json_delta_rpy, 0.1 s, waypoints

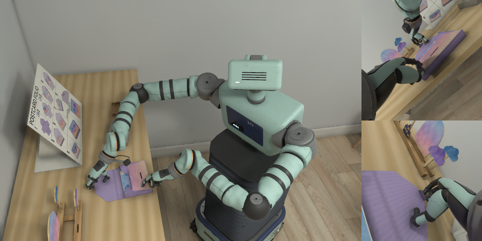R 695 -267 802, 10 0 -100, 100 -1 10, 26, tips 13 11 91, 14 63 91, 5 37 62. L 535 -96 818, 16 -10 -98, -83 52 -19, 0, tips 27 -65 79, 24 -91 103, 4 -34 54. Base. Camera 1044 555 1911, -52 -54 -67, -73 68 3

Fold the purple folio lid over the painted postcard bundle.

{"right": {"position": {"x": -6.8, "y": 3.9, "z": 1.0}, "rotation": {"roll": -0.2, "pitch": 3.5, "yaw": -1.8}, "grip": 0.35, "thumb": {"thumb_x": -0.6, "thumb_y": -0.2, "thumb_z": 0.2}, "index": {"index_x": -1.3, "index_y": 5.4, "index_z": 0.3}, "middle": {"middle_x": 0.0, "middle_y": 0.0, "middle_z": -0.1}}, "left": {"position": {"x": 1.4, "y": -0.7, "z": -3.8}, "rotation": {"roll": 0.4, "pitch": 0.9, "yaw": 0.5}, "thumb": {"thumb_x": 0.7, "thumb_y": -0.7, "thumb_z": -0.6}, "index": {"index_x": -1.0, "index_y": -0.1, "index_z": 0.0}, "middle": {"middle_x": 0.0, "middle_y": 0.8, "middle_z": 0.5}}, "base": {"forward": -0.3, "left": 0.0, "turn_left": 0.0}}
